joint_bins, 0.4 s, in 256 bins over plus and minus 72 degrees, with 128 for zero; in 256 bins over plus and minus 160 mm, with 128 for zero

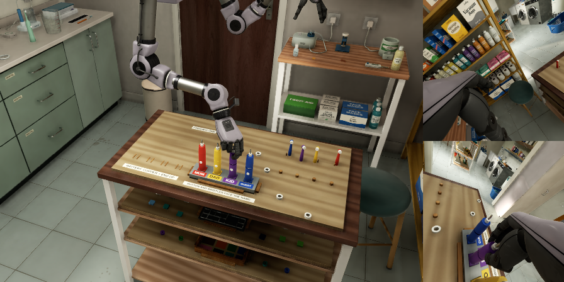R joints -13 8 95 -21 -57 53, 388 -379 148, 0 1 -100, 75 -66 -1, 19, tips 15 29 124, 22 64 125, 5 63 125, -12 42 56, -28 39 51. L joints 24 2 120 2 -107 1, 520 279 461, 0 0 -100, -100 0 0, 96, tips 15 12 123, 26 -105 124, 5 -106 125, -16 -106 122, -40 -102 103. Torso joints 781. Base. Camera 679 -1402 953, -28 77 -58, 94 35 0

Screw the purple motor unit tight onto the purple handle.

150 118 105 107 82 198 11 128 128 128 128 128 128 128 128 128 128 128 128 128 128 128 128 128 128 128 128 128 255 128 128 128 128 128 128 128 128 128 128 128 128 128 128 128 128 128 128 128
